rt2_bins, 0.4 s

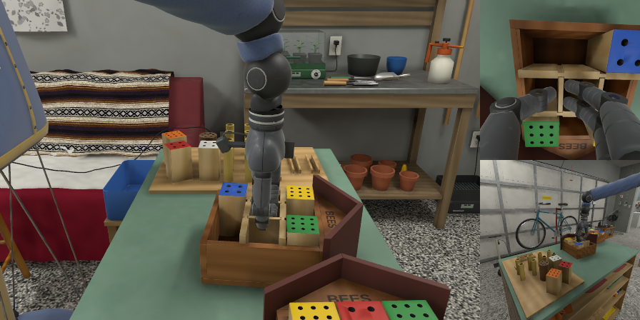R 771 -320 943, 0 3 -100, 15 99 3, 11, tips 0 -17 176, 15 16 178, -15 16 178. Base. Camera 719 -958 1319, 1 92 -38, 100 -1 0

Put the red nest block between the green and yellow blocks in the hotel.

0 118 145 169 128 128 134 233 128 128 128 128 129 128 128 129 128 128 128 128
